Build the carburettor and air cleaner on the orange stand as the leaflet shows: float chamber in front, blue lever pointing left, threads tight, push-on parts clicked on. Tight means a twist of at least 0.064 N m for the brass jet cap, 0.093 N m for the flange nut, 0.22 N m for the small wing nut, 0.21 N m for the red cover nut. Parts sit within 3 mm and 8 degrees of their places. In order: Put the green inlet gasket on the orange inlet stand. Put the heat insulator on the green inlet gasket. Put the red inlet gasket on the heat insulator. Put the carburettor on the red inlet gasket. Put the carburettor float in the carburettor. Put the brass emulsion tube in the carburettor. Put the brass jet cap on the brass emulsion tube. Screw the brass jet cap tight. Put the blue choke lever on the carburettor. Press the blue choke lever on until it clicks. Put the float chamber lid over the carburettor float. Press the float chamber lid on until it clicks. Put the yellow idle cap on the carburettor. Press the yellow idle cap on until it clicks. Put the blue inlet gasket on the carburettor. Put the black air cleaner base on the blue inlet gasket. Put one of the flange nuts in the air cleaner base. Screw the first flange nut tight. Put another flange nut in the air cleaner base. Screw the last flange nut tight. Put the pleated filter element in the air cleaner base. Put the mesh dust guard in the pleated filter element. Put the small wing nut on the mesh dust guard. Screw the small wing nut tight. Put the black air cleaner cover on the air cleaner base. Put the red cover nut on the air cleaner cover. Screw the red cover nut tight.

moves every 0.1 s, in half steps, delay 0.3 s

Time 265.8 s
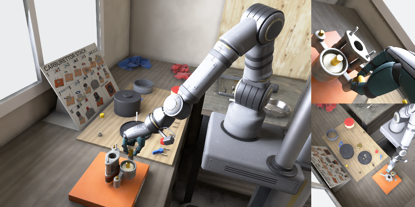C529 R496624387490599501401490507004t513528604i513552606m506537556e576522404

R499498503500534500500
R501498502500540500500t500512496i501488496
R501500502500544500500t501512496
R501500502500546500500i502487496
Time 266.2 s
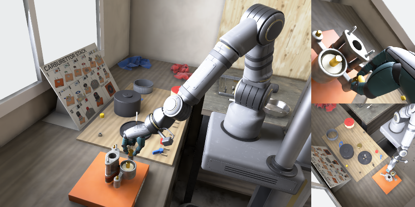C529 R495624387490599502401490514004t513528604i514551605m506538553e576522404

R501500502500544500500t501513495i502486495
R501500504500540500500t502514495i503485494
R503500503500532500500t502515495i503484494
R503498503500522500500
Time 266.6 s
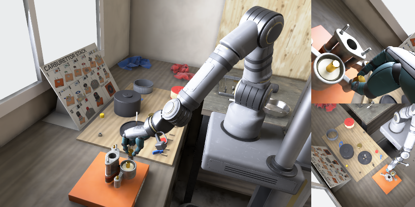C529 R495624387490599504407490535004t513528604i513551605m506538553e574523401

hold
R501500502
hold
hold
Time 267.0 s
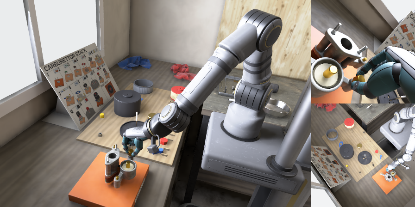C529 R495624387491599506415490552003t514529604i515551605m506538553e573525399

hold
R501498502500504500500
R501498502500512500500
R501498502500522500500
R499500503500532500500
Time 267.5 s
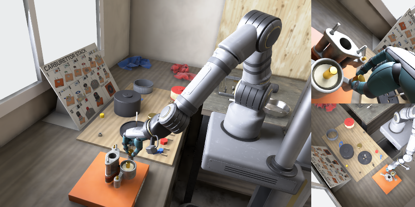C529 R495624387492599506417490554003t514529604i516551605m506538553e573525398

R501500502500540500500
R501500502500542500500
R501500502500540500500t503515494i500484493
R501498502500536500500
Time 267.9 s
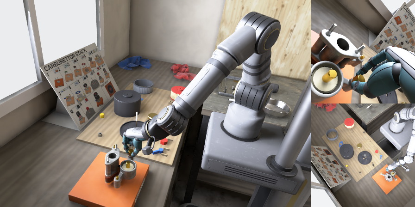C529 R495624387492599507424490564003t513529604i516551605m506538553e572526397

R501500502500526500500
hold
Rt500514495
hold
